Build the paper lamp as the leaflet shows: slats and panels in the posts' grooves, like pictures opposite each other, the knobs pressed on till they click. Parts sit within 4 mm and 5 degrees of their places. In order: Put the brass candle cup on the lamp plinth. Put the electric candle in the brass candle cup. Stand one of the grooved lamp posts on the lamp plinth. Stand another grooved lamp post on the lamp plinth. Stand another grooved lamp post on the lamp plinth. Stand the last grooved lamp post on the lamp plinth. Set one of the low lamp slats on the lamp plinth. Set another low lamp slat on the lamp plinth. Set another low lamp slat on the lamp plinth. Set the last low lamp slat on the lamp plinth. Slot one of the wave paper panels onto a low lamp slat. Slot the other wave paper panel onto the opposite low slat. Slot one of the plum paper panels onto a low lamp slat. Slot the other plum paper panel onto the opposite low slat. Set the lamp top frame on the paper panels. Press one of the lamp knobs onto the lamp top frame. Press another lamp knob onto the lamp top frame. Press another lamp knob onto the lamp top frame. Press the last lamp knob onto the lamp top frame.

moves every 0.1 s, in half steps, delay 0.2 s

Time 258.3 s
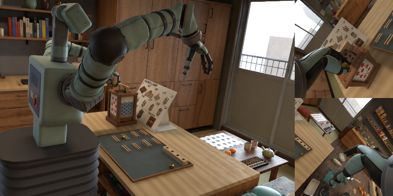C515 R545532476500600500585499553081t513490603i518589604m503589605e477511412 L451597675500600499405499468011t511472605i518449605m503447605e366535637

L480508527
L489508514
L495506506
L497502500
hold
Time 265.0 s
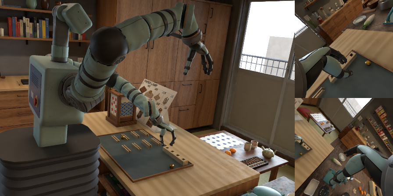C515 R545532476500600500585499553081t513490603i518589604m503589605e476510412 L537639549506597477404499471031t513483605i518439606m504439605e457572597

L512538464
L505530484
L501522498
L498512503
L498504503
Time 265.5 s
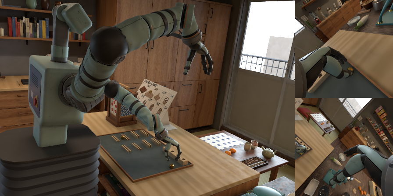C515 R545532476500600500585499553081t513490603i518589604m503589605e476510412 L542649535507597477404500471031t513483605i518439606m504439605e460580579

L498500503
hold
hold
L496512502
L495526504
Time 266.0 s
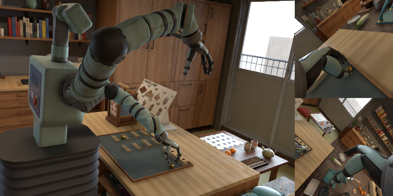C515 R545532476500600500585499553081t513490603i518589604m503589605e476510412 L543652535507597477404500471031t513483605i518439606m504439605e459582577

L495526504500498500500
L495520504
L494510501
hold
L497496500
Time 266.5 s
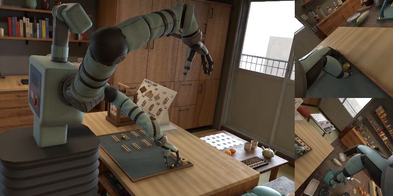C515 R545532476500600500585499553081t513490603i518589604m503589605e476510412 L542657536507597477405500470031t513483605i518439606m504439605e458585574

hold
Lt501492500i500506500m500505500
Lt500491500i501505500m500506500
Lt500491500i501505500
Lt501491499i501506499m500506499
Lt501490499m500507499
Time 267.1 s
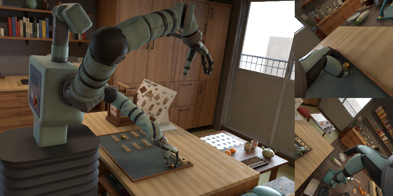C515 R545532476500600500585499553081t513490603i518589604m503589605e476510412 L542658535507597477405500470020t513476605i518443606m504443605e458585574

Lt501490498i500506499m500507498
Lt501488497m500507497
Lt500487497m500507497
Lt499487496
Lt498486496
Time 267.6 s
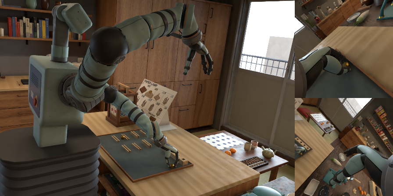C515 R545532476500600500585499553081t513490603i518589604m503589605e476510412 L542658535507597477405500470012t514472605i519446605m503447605e458585574

Lt497486496
Lt498486496
hold
L496494502
L498478503
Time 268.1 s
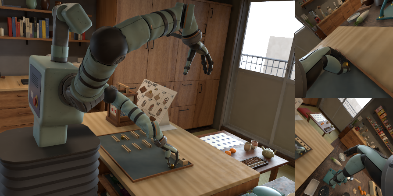C515 R545532476500600500585499553081t513490603i518589604m503589605e476510412 L542658535507597477405500470012t513471605i519446606m503446605e458585574

L496458509
L490446533e502464557
L487440558
L483440582
L478444599
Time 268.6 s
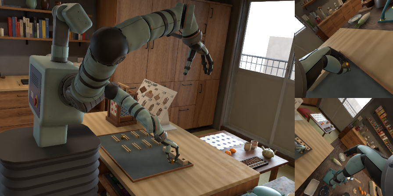C515 R545532476500600501585499553081t513490603i518589604m503589605e476510412 L542651539508597477405500470011t512470605i519446606m503446605e459581582

L475450604e470460587
L474452605e464458581
L471454606e461462576
L469456604e456464569
L469456604e453464562
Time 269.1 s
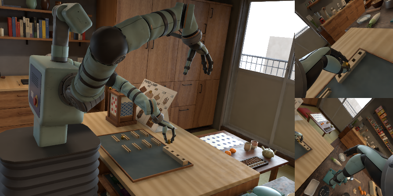C515 R545532476500600501585499553081t513490603i518589604m503589605e476510412 L538637565508597477405501470011t511470605i519446606m503446605e452570607

L466456605e450464557
L465458604e449466552
L463456602502498501500
L462456601506496502500
L460456600508496503500
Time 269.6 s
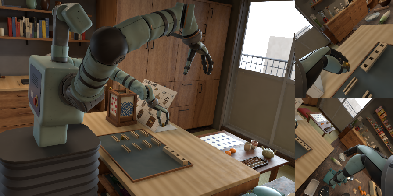C515 R545532476500600501585499553081t513490603i518589604m503589605e476511412 L530626594508597477405501470011t511470605i519446606m503446605e439560625

L457456598509496504500
L454456595512496504500
L452458594512496504500
L451458596514496505500e454470518
L448458593515498504500e456466515
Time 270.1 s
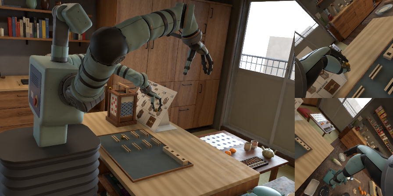C515 R545532476500600501585499553081t513490603i518589604m503589605e476511412 L520614622506599485406501467011t511470605i519446606m503446605e425551635

L444458591516498505500e455474514
L443460590514498505500e453484512
L440464590509498504500e454488511
L440468587
L440474583
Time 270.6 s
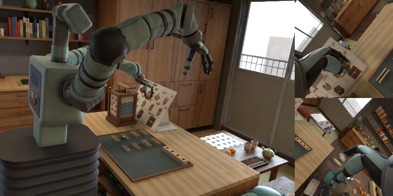C515 R545532476500600500585499553081t513490603i518589604m503589605e476511412 L507604648503600498406502465011t511470605i519446606m503446605e411544640

L444480575
L449488564
L459494552
L467500540
L478506526
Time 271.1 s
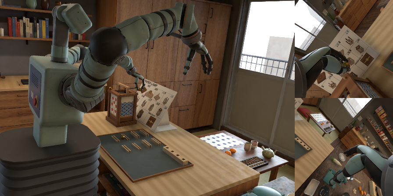C515 R545532476500600500585499553081t513490603i518589604m503589605e476511412 L492598671502600500407502465011t511470605i519446606m503446605e400544642

L488506513
L494504505
L497502500
L500500497
hold
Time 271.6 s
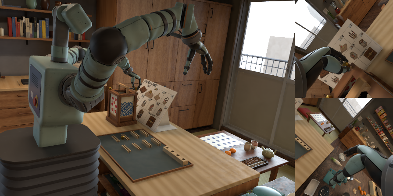C515 R545532476500600500585499553081t513490603i518589604m503589605e476511412 L487600678502600500407502464011t511470605i519446606m503446605e397546643

hold
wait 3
L498498496
hold
hold
L498496499
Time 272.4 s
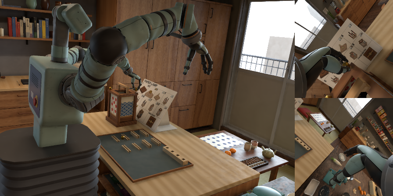C515 R545532476500600500585499553081t513490603i518589604m503589605e476511412 L488600678502600500407502464011t511470605i519446606m503446605e397546643

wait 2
L498496499496502499500
L497494500490502497500
L496494499482500494500
L496496499478500493500
L496498499485500496500
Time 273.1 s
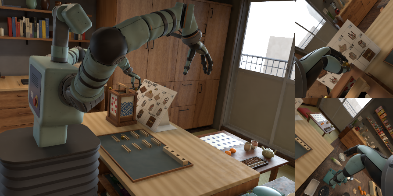C515 R545532476500600500585499553081t513490603i518589604m503589605e476511412 L488600678503600494406501465011t511470605i519446606m503446605e398547643

hold
hold
L498496499500500500500
hold
hold
L497502500
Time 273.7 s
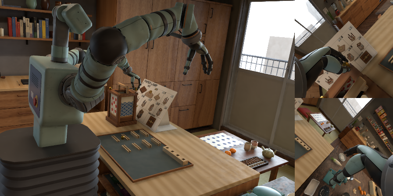C515 R545532476500600500585499553081t513490603i518589604m503589605e476511412 L487600677505599486406500465011t511470605i519446606m503446605e398549643

L496504499
L497504498
L498504499
L498504499
L498504499
